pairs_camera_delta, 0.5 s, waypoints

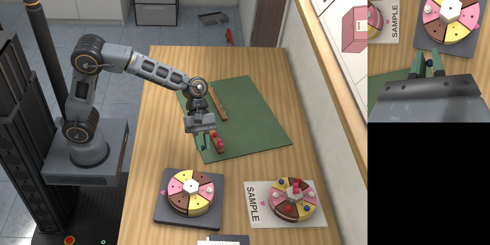R 62 77 1158, 14 99 3, -98 14 -12, 17. Base. Camera 1002, 0 -70 -72

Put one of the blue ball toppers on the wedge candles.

position x=-17 y=+108 z=-111 rotation rx=+0.1 ry=+12.4 rz=+13.6 grip=-1 | base forward=+0 left=+0 turn_left=+0.0
